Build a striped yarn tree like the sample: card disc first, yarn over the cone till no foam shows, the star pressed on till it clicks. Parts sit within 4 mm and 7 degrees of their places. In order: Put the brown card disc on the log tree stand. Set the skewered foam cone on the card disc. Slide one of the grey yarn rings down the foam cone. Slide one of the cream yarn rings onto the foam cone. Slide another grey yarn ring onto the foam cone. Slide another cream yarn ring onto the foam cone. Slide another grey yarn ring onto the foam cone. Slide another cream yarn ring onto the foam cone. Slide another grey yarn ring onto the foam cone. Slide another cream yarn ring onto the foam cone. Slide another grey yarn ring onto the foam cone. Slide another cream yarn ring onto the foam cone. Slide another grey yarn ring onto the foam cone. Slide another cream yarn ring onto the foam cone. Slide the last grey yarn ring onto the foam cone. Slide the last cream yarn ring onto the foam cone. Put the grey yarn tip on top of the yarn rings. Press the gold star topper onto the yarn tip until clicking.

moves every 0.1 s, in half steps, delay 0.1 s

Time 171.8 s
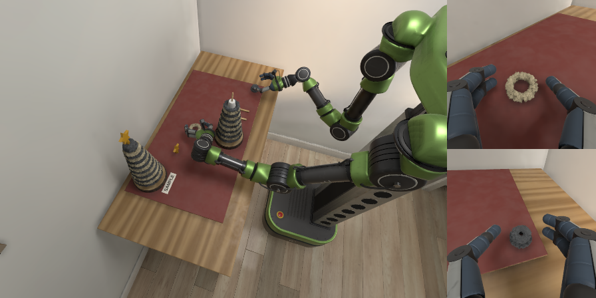C560 R551715489426544551550484585066t500458645i512541646m488541647e655718414 L467723416453544577588513546078t500548645i512453647m488453647e560697337

L497524507t500488500i500511500m500512500
Lt500488500i500511500
Lt500488500i500511500m500512500
L502496500t500499500i500500499m500501500
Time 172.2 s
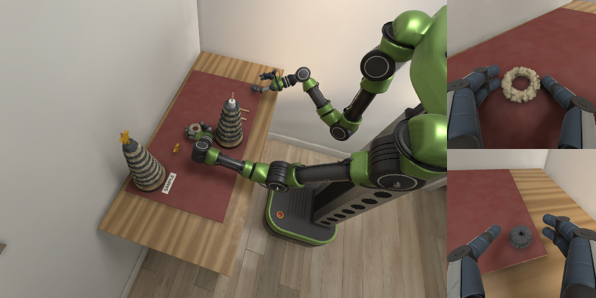C560 R551715489426544551550484585066t500458645i512541646m488541647e655718414 L466728417453544577588514546060t500539646i512462647m488462647e559696337

L502472498t500498499i500500499m500503499
L501440494500498500500t500495499i500501499m500506499
L499402486500492500500t500492499i500504500m500508499
L497376478500486498500i500504500
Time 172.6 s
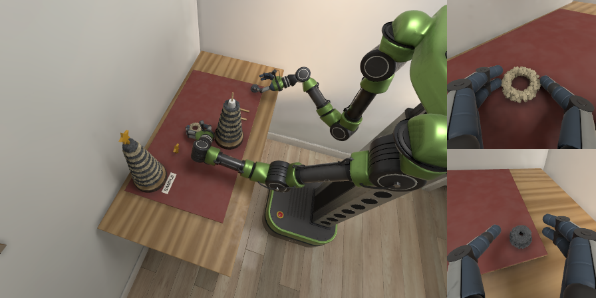C560 R551715489426544551550484585066t500458645i512541646m488541647e655718414 L466723417453544576587513547058t500537645i512464646m488461647e559697337

L500358471498478498500t500491499i500505500m500510499
L501350467497474497500i500504500m500512499
L507350466497470497500
L513350466497468497500t500492499i500503500
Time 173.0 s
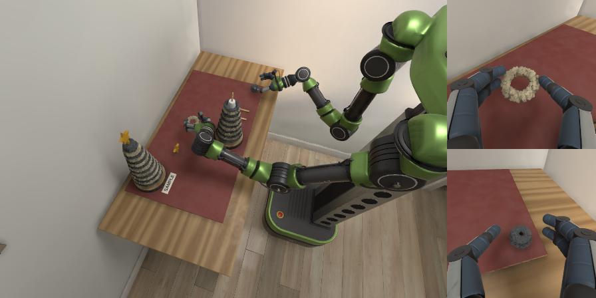C560 R551715489426544551550484585066t500458645i512541646m488541647e655718414 L466702412445546570582513556054t500535645i512469646m488461647e560698336

L522350469498466498500
L529350471498464498500
L540352475498464498500
L551356479500462498500
